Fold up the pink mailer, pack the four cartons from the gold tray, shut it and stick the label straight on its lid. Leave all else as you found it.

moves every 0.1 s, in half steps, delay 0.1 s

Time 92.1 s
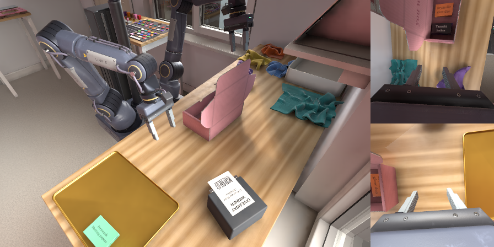C542 R473627369519597483434500425070e391561414 L552594461513592464432534565050e490561534

R441504407500498500500
R443504408
R441504405498498500500
R443504408498496500500
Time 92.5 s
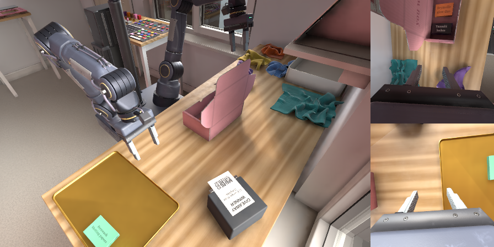C542 R461628349520597484435501424070e393561412 L552594461513592464432534565050e490561534

R441504405
R441504405500498502500
R441504405500496502500
R443504408
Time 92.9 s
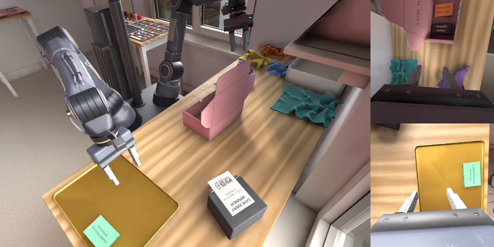C542 R450629332520597484436500423070e397563407 L552594461513592464432534565050e490561534

R441504405498498500500
R445508408498498500500
R450522418498496500500
R457536431
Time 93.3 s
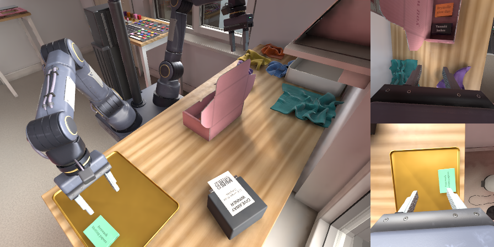C542 R437631310520597484439500421070e404570392 L552594461513592464432534565050e489561534

R474528461
hold
hold
R502498502500500500500
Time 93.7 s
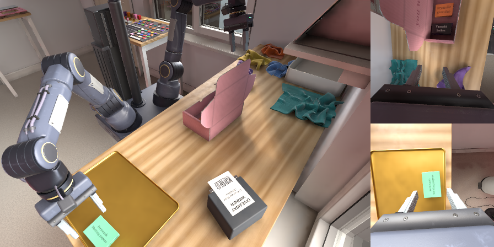C542 R432636303520597484439500421070e404573388 L551594461513592464432534565050e489561534

R500498500
hold
R500502502
R504522500
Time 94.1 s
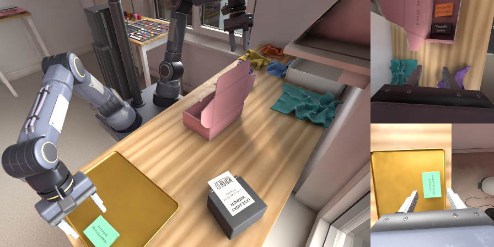C542 R432636302520597485439500421070e405573388 L551594461513592464432534565050e489561534

R508542497
R513554495
R513552493e516510486
R509538495e515508490
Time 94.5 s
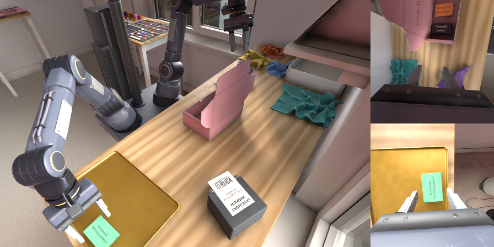C542 R434644302520597485439500421070e406574386 L552594461513592464432534565050e489561534

R506522499
R509510509
R512502519
R508502517
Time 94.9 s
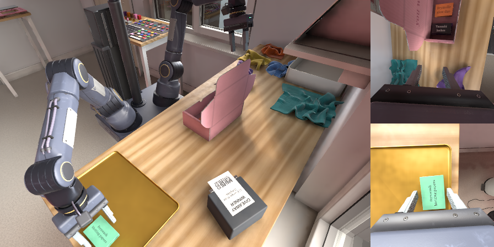C542 R436650301520597485439500421070e408575385 L551594461513593464432534565050e489561534

R503506508
R500506502
hold
R500498500
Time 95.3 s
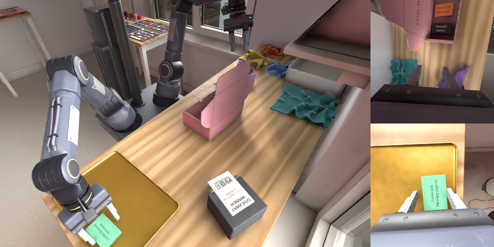C542 R437651303520597485439500421070e408574386 L552594461513592464432534565050e489561534

R500498500500500498497
R500498502
hold
hold
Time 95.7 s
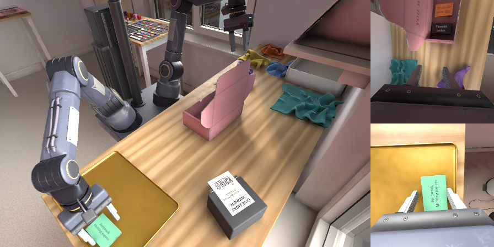C542 R437651303521597485439501421069e408574386 L551594461513592464432534565050e489561534

R500498502500500500497
hold
R498498500500500500497
hold
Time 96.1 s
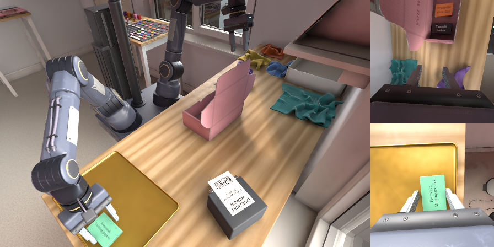C542 R438651303521597485439501421064e408574386 L551594461513592464432534565050e489561534

R500498502498500500497
R500498502
R500498502500500500497
hold
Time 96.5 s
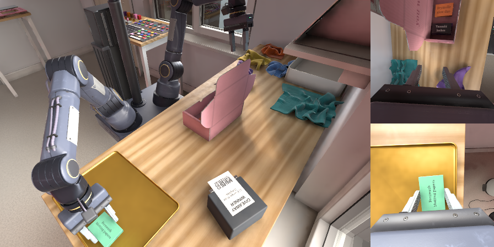C542 R437651303521596484439500421058e407574386 L551594461513592464432534565050e489561534

hold
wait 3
R500498504
hold
hold
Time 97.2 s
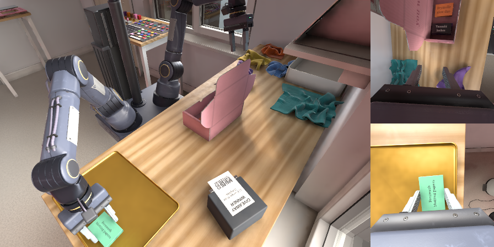C542 R438651303521597485439500421057e408574386 L551594461513592464432534565050e489561534

hold
R500486502
R500466502
R502432504
R505408511
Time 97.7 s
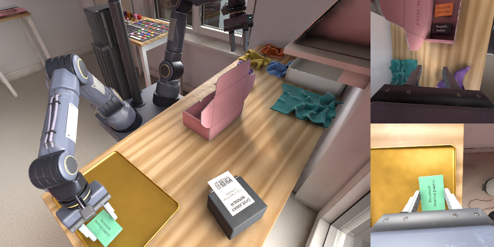C542 R438644304521597485439500420057e407573388 L551594461513593464432534565050e489561534

R516412536
R530430561500502500500
R542460583
R549480594500504500500
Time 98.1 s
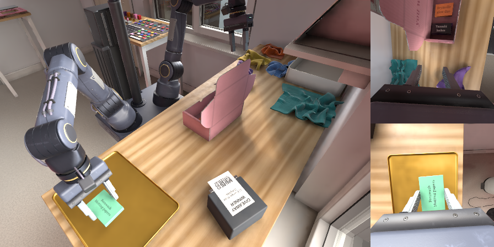C542 R443630315521597484438500421057e404567397 L552594461513593464432534565050e489561534

R552492598500504500500
R552496600500504500500
R550496598500504500500
R550494600
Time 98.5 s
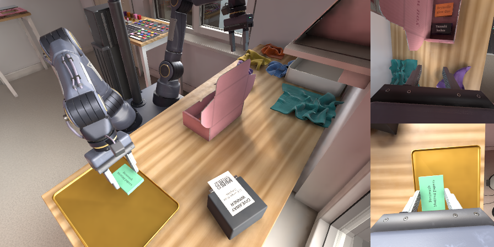C542 R455629335520596483436500423057e397562408 L552594461513593464432534565050e490561534

R548494598502504500500
R550494598502504500500
R550494598502504500500
R550494598500504500500
